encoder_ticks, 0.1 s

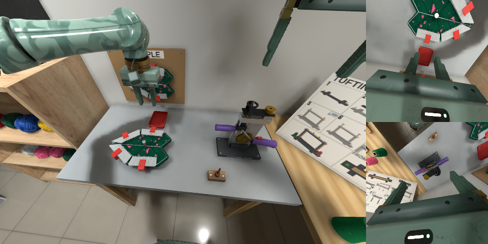R joints 150 39 -99 96 -102 133 -151, 462 -191 385, 1 0 -100, 32 95 0, 110. L joints 123 34 -101 91 140 -109 90, 560 172 198, -1 1 -100, 0 100 1, 38. Torso joints 203. Base. Head 5 47. Camera 208 8 475, 68 7 -73, 10 -100 0
3750,2487,917,3136,883,3560,327,110,3450,2432,900,3081,3646,803,3077,38,203,0,0,2048,2110,2577

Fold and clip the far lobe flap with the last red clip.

done
